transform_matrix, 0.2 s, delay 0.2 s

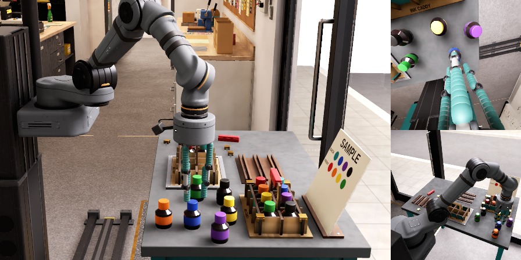R 471 -383 96, -1 0 -100, 50 -86 -1, 40. Base. Camera 442 -1533 620, 3 95 -30, 100 -2 2
matrix: 0.864 0.503 -0.006 0.471 0.503 -0.864 0.004 -0.383 -0.003 -0.006 -1.000 0.096; gripper: 0.040
base: 0.000 0.000 0.000

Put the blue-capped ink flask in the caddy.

matrix: 0.865 0.502 -0.005 0.470 0.502 -0.865 0.003 -0.383 -0.003 -0.006 -1.000 0.088
